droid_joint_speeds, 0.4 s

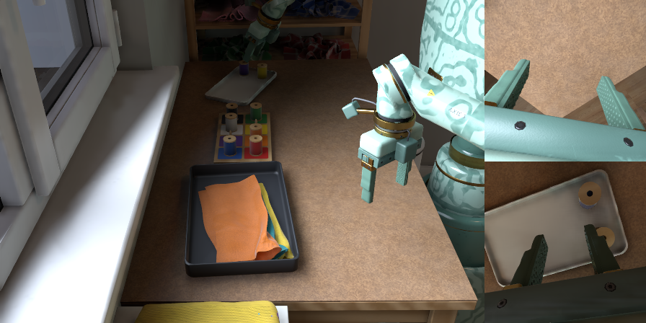R joints 91 72 -127 94 -143 53 -102, 446 -528 96, 32 -30 -90, -69 -73 -1, 45. L joints 29 46 -42 120 98 -129 31, 359 243 127, -1 0 -100, -92 -40 1, 80. Torso joints 393. Base. Camera 761 990 715, -15 -83 -54, -98 20 -3

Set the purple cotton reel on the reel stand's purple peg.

[-0.15, -0.05, 0.05, -0.40, 0.27, -0.18, -0.01, 0.60, 0.00, 0.00, 0.00, 0.00, 0.00, 0.00, 0.00, 0.27, 0.000, 0.000, 0.000, 0.000]
